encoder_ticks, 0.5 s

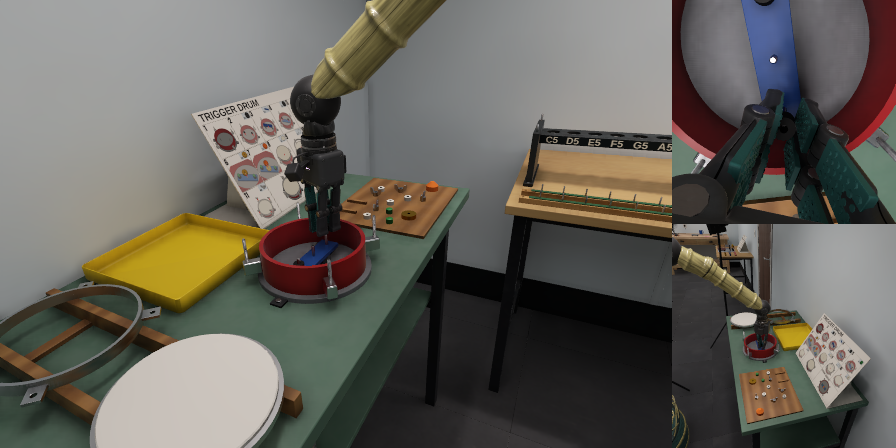R joints 136 -4 3 87 2 -48 -58, 840 -148 70, 0 1 -100, 88 -47 0, 14. Torso joints 528. Base. Camera 491 482 417, 41 -80 -44, -90 -43 -6
3592,1997,2082,3040,2071,1499,1389,14,528,0,0,2048

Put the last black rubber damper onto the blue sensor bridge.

3586,1995,2079,3043,2075,1508,1386,0,527,0,0,2048
